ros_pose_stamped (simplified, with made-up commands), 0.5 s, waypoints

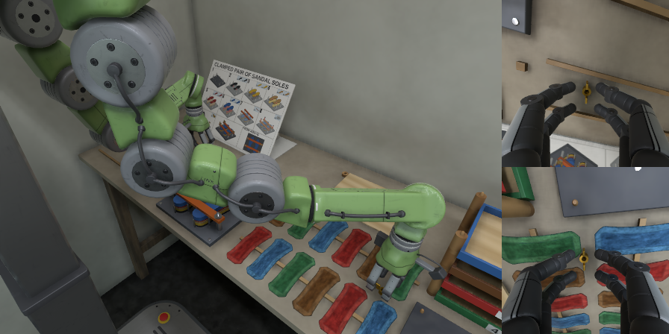R 403 -537 39, 0 3 -100, -100 6 0, 27, tips 19 -22 146, 18 21 146, -18 22 147, -18 -22 146. L 498 229 39, 0 0 -100, -25 97 0, 28, tips 19 22 146, 18 -22 147, -18 -22 146, -18 22 147. Base. Camera -137 -621 709, 59 55 -59, 67 -74 -1
right_pose: {position: {x: 0.4033, y: -0.5368, z: 0.0386}, orientation: {x: -0.686, y: 0.727, z: 0.012, w: 0.011}}
right_gripper: {position: 0.0269}
right_thumb: {thumb_x: 0.0187, thumb_y: -0.0217, thumb_z: 0.1462}
right_index: {index_x: 0.0184, index_y: 0.0213, index_z: 0.1461}
right_middle: {middle_x: -0.0184, middle_y: 0.0220, middle_z: 0.1465}
right_ring: {ring_x: -0.0184, ring_y: -0.0218, ring_z: 0.1463}
left_pose: {position: {x: 0.4975, y: 0.2290, z: 0.0385}, orientation: {x: 0.126, y: -0.992, z: 0.001, w: 0.001}}
left_gripper: {position: 0.0279}
left_thumb: {thumb_x: 0.0189, thumb_y: 0.0218, thumb_z: 0.1460}
left_index: {index_x: 0.0184, index_y: -0.0221, index_z: 0.1466}
left_middle: {middle_x: -0.0184, middle_y: -0.0217, middle_z: 0.1461}
left_ring: {ring_x: -0.0184, ring_y: 0.0220, ring_z: 0.1465}
base: {forward: 0.0000, left: 0.0000, turn_left: 0.000}

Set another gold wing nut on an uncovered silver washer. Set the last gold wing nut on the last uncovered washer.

right_pose: {position: {x: 0.4065, y: -0.5348, z: 0.0224}, orientation: {x: -0.681, y: 0.732, z: 0.004, w: 0.003}}
right_gripper: {position: 0.0162}
right_thumb: {thumb_x: 0.0188, thumb_y: -0.0149, thumb_z: 0.1462}
right_index: {index_x: 0.0184, index_y: 0.0150, index_z: 0.1462}
right_middle: {middle_x: -0.0184, middle_y: 0.0142, middle_z: 0.1466}
right_ring: {ring_x: -0.0184, ring_y: -0.0155, ring_z: 0.1464}
left_pose: {position: {x: 0.4987, y: 0.2304, z: 0.0227}, orientation: {x: 0.114, y: -0.994, z: 0.000, w: 0.002}}
left_gripper: {position: 0.0157}
left_thumb: {thumb_x: 0.0189, thumb_y: 0.0151, thumb_z: 0.1470}
left_index: {index_x: 0.0184, index_y: -0.0142, index_z: 0.1466}
left_middle: {middle_x: -0.0184, middle_y: -0.0154, middle_z: 0.1472}
left_ring: {ring_x: -0.0184, ring_y: 0.0141, ring_z: 0.1466}
base: {forward: 0.0002, left: -0.0001, turn_left: 0.000}
